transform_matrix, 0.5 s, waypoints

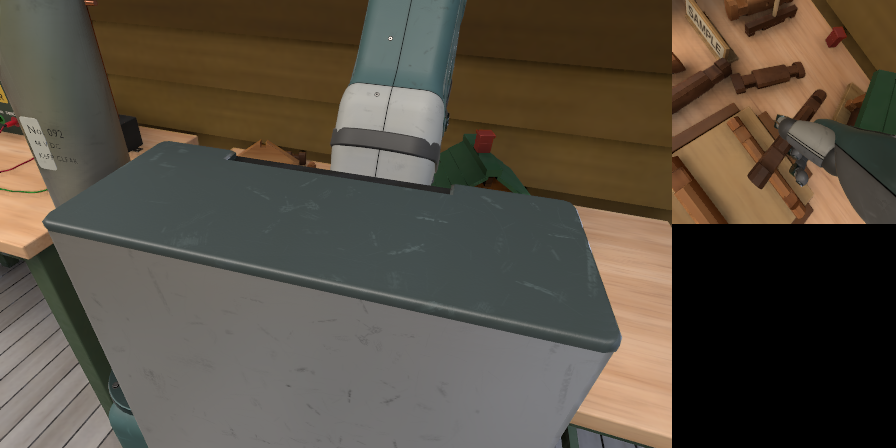R 423 -2 883, -59 -8 -80, 79 11 -60, 0, tips 56 86 79, 23 53 78, 5 34 82. Base. Camera -251 -50 1375, 79 22 -57, 28 -96 2
matrix: -0.140 0.794 -0.592 0.423 0.990 0.111 -0.084 -0.002 -0.001 -0.598 -0.801 0.883; gripper: 0.000; thumb: 0.056 0.086 0.079; index: 0.023 0.053 0.078; middle: 0.005 0.034 0.082
base: 0.000 0.000 0.000

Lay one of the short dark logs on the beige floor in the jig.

matrix: -0.222 0.782 -0.582 0.332 0.975 0.177 -0.135 -0.086 -0.002 -0.597 -0.802 0.875; thumb: 0.040 0.091 0.075; index: 0.022 0.053 0.078
